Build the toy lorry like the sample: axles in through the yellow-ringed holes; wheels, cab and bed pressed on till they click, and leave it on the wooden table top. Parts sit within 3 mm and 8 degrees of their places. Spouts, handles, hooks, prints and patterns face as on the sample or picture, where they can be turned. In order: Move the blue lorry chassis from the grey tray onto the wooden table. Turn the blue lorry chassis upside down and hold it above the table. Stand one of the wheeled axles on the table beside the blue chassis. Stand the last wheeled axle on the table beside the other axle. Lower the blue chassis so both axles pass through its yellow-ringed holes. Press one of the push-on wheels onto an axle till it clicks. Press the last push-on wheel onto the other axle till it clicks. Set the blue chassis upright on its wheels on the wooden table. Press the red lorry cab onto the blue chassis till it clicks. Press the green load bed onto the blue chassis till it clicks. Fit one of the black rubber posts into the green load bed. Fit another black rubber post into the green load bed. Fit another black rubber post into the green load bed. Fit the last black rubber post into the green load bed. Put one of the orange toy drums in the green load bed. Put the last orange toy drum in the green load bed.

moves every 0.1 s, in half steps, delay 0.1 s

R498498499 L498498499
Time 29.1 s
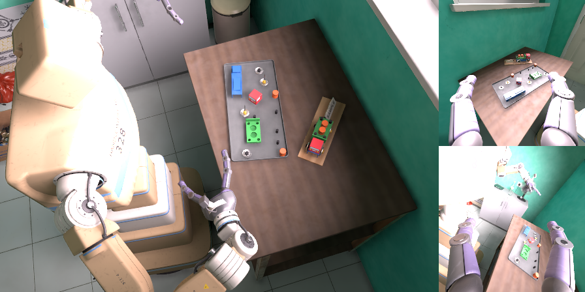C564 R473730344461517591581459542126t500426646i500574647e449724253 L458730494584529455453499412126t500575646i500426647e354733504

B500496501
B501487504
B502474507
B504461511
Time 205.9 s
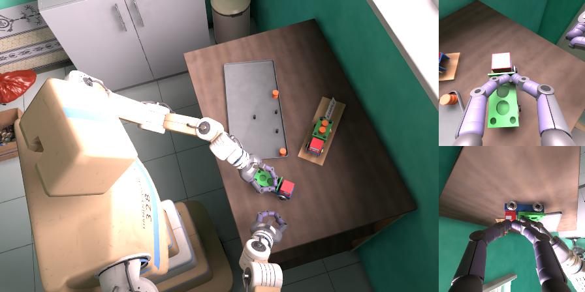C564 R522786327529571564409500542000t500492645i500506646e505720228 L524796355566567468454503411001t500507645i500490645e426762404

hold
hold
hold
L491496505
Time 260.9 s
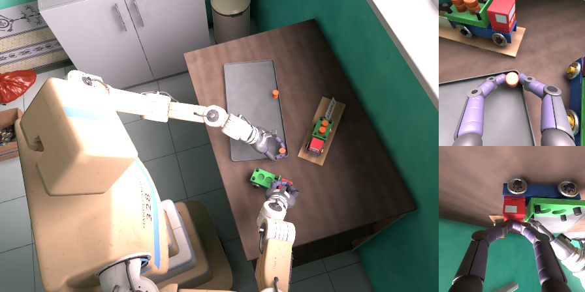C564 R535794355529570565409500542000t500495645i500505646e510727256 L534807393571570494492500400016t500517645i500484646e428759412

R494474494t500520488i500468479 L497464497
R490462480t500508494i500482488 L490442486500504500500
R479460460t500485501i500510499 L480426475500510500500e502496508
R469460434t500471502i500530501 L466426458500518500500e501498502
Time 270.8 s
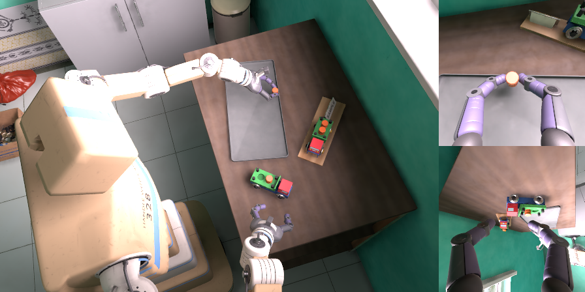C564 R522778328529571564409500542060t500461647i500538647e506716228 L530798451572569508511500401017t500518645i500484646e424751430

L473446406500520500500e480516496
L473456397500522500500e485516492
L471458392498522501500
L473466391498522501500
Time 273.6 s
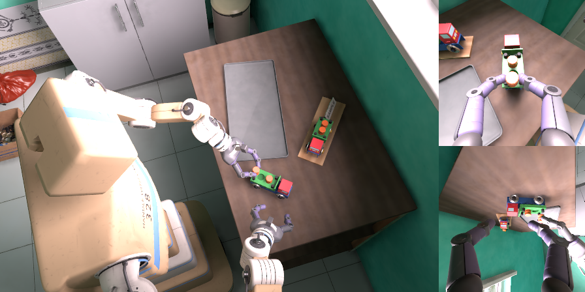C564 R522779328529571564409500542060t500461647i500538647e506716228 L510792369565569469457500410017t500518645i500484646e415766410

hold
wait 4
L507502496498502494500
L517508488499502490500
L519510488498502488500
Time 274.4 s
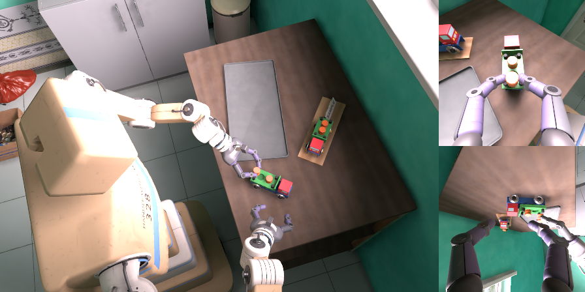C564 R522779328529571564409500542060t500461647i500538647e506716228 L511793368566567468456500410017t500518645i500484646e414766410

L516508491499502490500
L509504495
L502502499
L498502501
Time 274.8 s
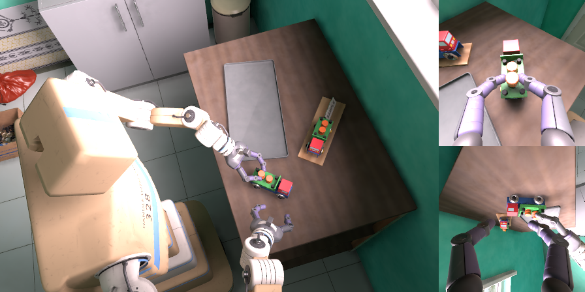C564 R522779328529571564409500542060t500461647i500538647e506716228 L514795366569564467455502411017t500518645i500484646e413767409

L496506501
L496506501
L498506501
L498508501
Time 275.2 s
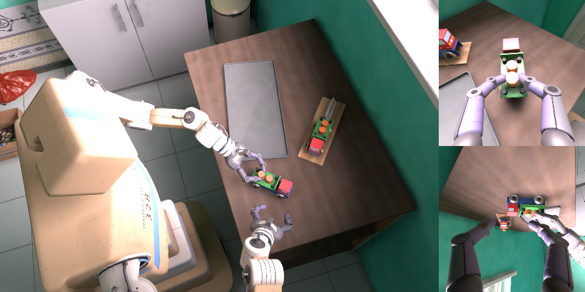C564 R522779328529571564409500542060t500461647i500538647e506716228 L514797366570564467455502411017t500518645i500484646e413767409

L498508501
hold
hold
hold
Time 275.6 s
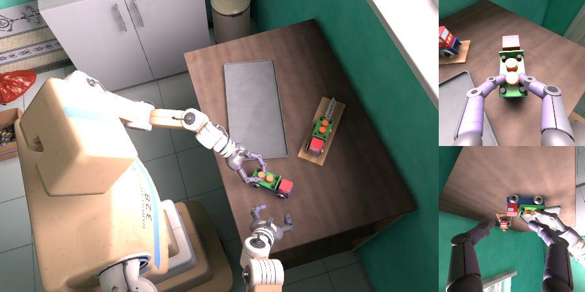C564 R522779328529571564409500542060t500461647i500538647e506716228 L514798366570564467455502411017t500518645i500484646e412768409

L496498501
L496500501t500489496i500516494
Lt500496499i500506499
Lt500501500i500499500
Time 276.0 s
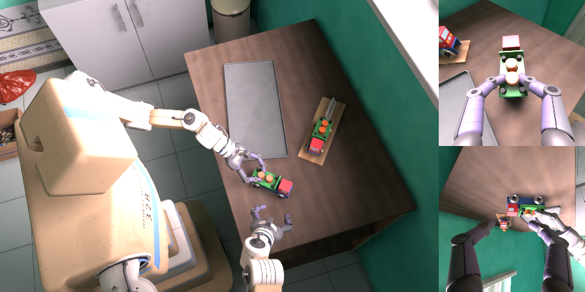C564 R522779328529571564409500542060t500461647i500538647e506716228 L514798366570564467455502411017t500518645i500484646e412768409

Lt500503500i500497500
Lt500505500i500496500
Lt500507500i500493500
Lt500508500
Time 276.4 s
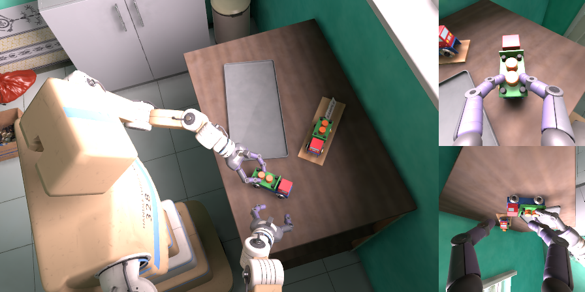C564 R522779328529571564409500542060t500461647i500538647e506716228 L514798367570564467455502411024t500521645i500480646e412768409

Lt500507501
Lt500505501
Lt500500501
L498496501t500497500
hold
L498492501
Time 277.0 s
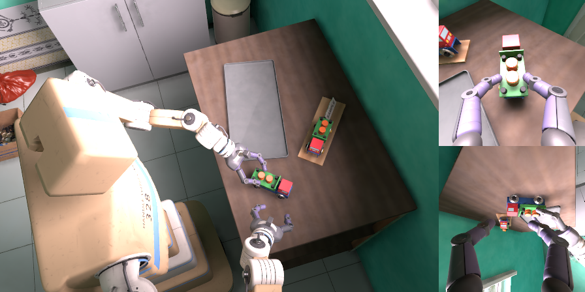C564 R522779328529571564409500542060t500461647i500538647e506716228 L514798366570564467455502411035t500527646i500475646e412768409

L494480502
L487462506t500506500i500493500
L471444513t500512500i500487500
L456432522e499492525
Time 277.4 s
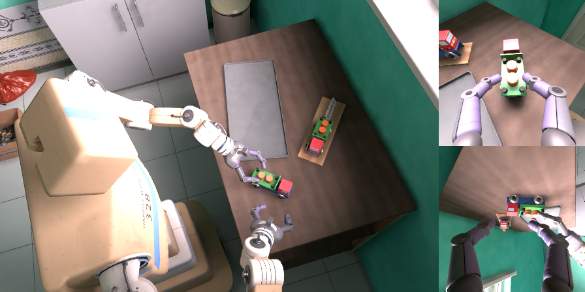C564 R522779328529571564409500542060t500461647i500538647e506716228 L512793367570564467455503411040t500529646i500472646e412767409

L442434528e494490535
L438444531t500503500e491488540
L447464525e493490533
L465476517
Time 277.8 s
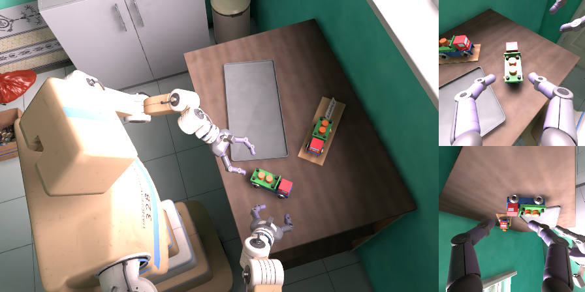C564 R522778328529571564409500542060t500461647i500538647e506716228 L501781372570563467455503411059t500538646i500463646e410766415

L480488510
hold
hold
hold
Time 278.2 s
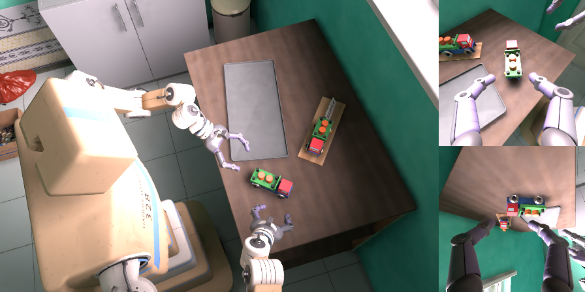C564 R522779328529571564409500542060t500461647i500538647e506716228 L498779374570564467455502411059t500538646i500462646e409765419

L498496499
hold
hold
hold
hold
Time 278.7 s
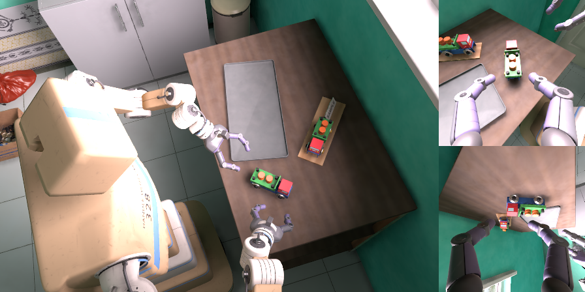C564 R522779328529571564409500542060t500461647i500538647e506716228 L498779374570564467455502411059t500538646i500462646e410765419

L498498501
hold
hold
hold
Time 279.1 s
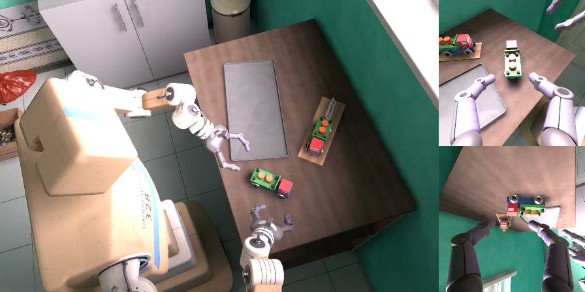C564 R522779328529571564409500542060t500461647i500538647e506716228 L498779374570564467455502411059t500538646i500462646e410765419

hold
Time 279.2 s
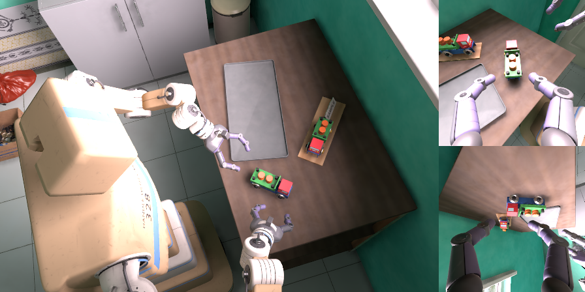C564 R522779328529571564409500542060t500461647i500538647e506716228 L498779374570564467455502411059t500538646i500462646e410765419

hold
hold
hold
hold
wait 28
done
